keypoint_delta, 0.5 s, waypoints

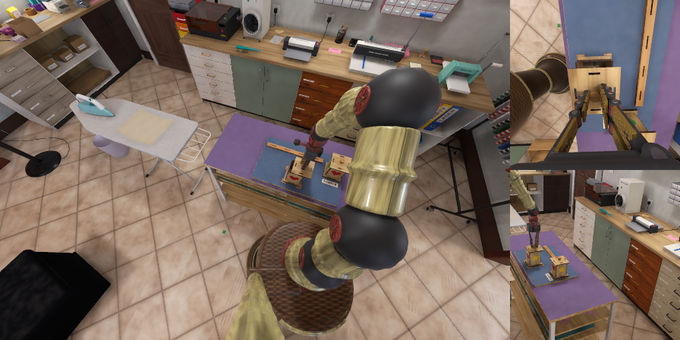R 273 821 463, 0 100 0, 36 0 93, 22. Base. Head 0 62. Camera 1022, 0 89 46, 100 0 0

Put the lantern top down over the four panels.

R481504507507500521492500480 B500501500 E500499
